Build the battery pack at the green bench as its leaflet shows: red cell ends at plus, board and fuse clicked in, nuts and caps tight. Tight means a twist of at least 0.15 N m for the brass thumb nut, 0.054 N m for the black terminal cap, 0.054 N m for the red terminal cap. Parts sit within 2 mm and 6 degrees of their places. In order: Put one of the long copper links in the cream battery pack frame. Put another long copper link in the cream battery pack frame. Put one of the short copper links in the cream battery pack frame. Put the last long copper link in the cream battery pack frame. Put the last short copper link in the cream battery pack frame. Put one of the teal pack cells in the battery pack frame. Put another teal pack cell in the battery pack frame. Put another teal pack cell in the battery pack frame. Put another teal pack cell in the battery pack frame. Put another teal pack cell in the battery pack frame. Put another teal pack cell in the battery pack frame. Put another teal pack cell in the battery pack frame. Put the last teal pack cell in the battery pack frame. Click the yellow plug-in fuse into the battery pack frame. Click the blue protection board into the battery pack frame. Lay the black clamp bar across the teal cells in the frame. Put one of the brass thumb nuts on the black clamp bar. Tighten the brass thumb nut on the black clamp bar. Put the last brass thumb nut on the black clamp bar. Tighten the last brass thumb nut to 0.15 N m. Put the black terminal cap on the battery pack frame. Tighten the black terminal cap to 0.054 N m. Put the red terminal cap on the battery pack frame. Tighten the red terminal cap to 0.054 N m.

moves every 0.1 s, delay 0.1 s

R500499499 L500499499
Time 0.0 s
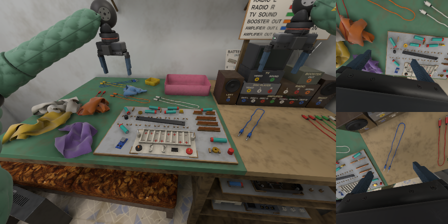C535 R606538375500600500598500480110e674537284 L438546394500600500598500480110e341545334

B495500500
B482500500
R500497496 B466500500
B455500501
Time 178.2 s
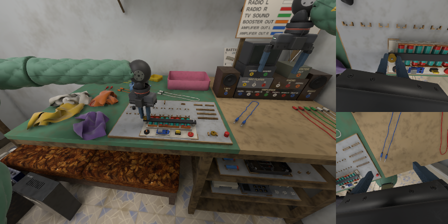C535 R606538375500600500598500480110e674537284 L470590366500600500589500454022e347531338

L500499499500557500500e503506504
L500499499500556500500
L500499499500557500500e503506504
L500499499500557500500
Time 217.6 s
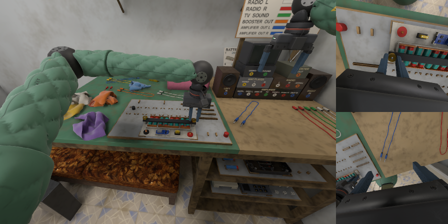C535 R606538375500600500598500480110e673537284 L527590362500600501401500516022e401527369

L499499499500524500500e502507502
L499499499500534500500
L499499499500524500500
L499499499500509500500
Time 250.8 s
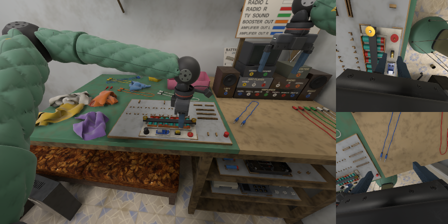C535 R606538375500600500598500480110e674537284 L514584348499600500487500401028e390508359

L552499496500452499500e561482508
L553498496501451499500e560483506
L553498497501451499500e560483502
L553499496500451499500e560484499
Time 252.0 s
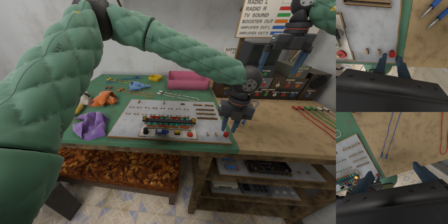C535 R605538375500600500598500480110e673537284 L560591346500600500597500475028e442493362

hold
hold
hold
hold
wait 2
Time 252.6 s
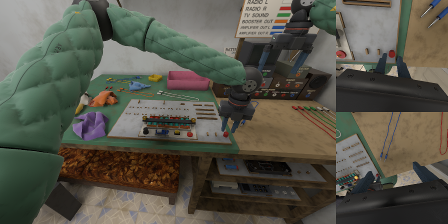C535 R605538375500600500598500480110e673537284 L560591346500600500597500475028e442493362

L498498499
hold
hold
hold
L499506501
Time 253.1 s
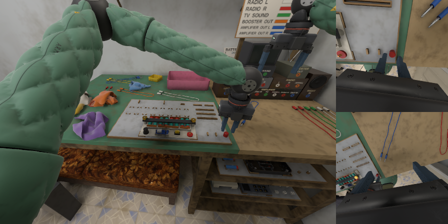C535 R605538375500600500598500480110e673537284 L560591346500600500597500475028e441493362

L499512501
L499514501e508510504
L499509500
L499505499
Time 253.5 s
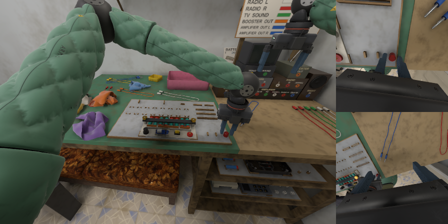C535 R605538375500600500598500480110e673536284 L560596346500600500597500475028e442495363

hold
hold
L498498500500500500472
hold
hold
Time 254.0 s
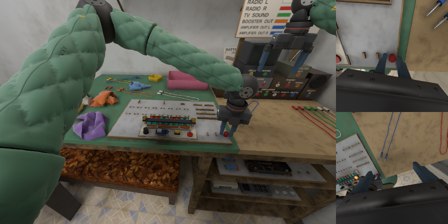C535 R605538375500600500598500480110e673536284 L560597346500600500597500475028e443495363

hold
hold
hold
hold
hold
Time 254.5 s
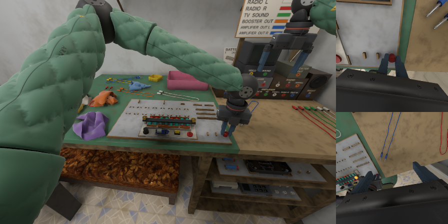C535 R605538375500600500598500480110e673536284 L559597346500600500597500475019e443495363

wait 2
L499491499
L499481499
L496467499501497500500
L490460499500492500500e488483491
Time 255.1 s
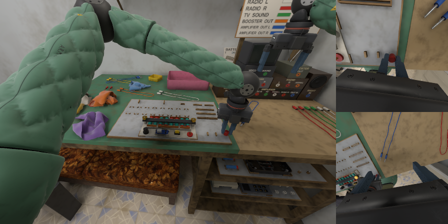C535 R605538375500600500598500480110e673536284 L559593346500600500597500475019e442494362

L473467499500477500500e475478488
L456482499500462500500e464478486
L447492500500454500500e458479484
L447497500500454500500e460481483
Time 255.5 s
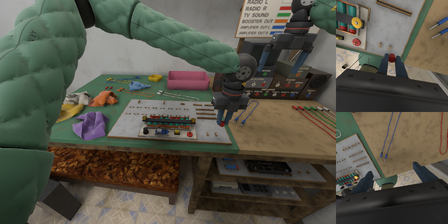C535 R605538375500600500598500480110e673536284 L549581346500600501600500507019e430483356

L448499500500453500500e461482482
L450501499500455500500e464484481
L461510499499466500500e476492488
L474519500499478500500e491501498
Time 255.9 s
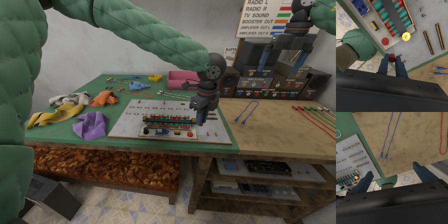C535 R605538375500600500598500480110e673537284 L526581346501600501569499573019e410473345

L487521500500488501500e502506506
L495517500e507508508
L499509499
hold
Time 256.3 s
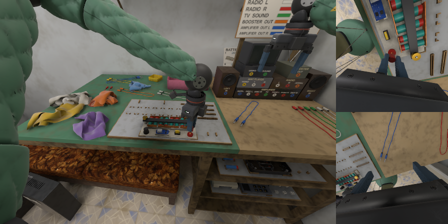C535 R606538375500600500598500480110e673537284 L521589347500600500557500582019e410474346

hold
hold
L499499499
hold
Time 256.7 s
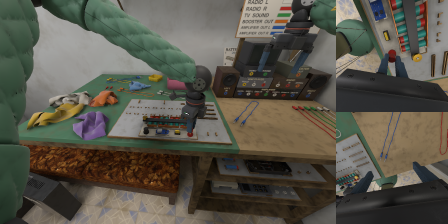C535 R606538375500600500598500480110e673537284 L521590346500600500557500582019e410474346

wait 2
L499500500
L499502500
L499503499
L499503499
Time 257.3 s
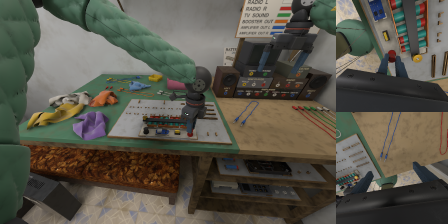C535 R606538375500600500598500480110e673537284 L521591347500600500557500582019e410474346

L499505499
L499507499
hold
hold
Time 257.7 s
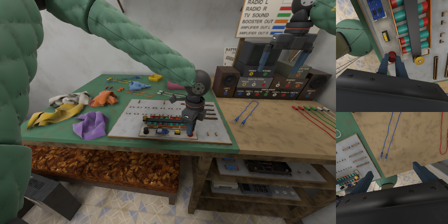C535 R606538375500600500598500480110e673537284 L521593347500600500557500582019e411475347

L499500499500523500500
L499500499500547500500e491527517
L499500499500557500500
L499500499500557500500e492530518
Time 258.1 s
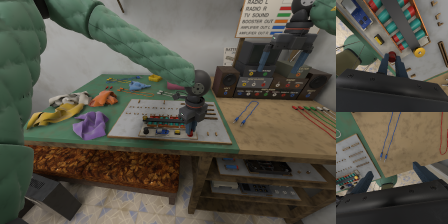C535 R605538375500600500598500480110e673537284 L521593347500600501591500541019e408482351

L499500499499558500500e493529517
L499500499499558500500
L499500499500558500500e494528514
L499500499500559500500
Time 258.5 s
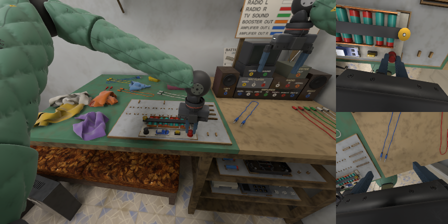C535 R606538375500600500598500480110e673537284 L521594347500600500595500469019e405490356

L499500499500558500500e498525511
L499500499500559500500
L499500499500559500500e498524510
L499500499500558500500
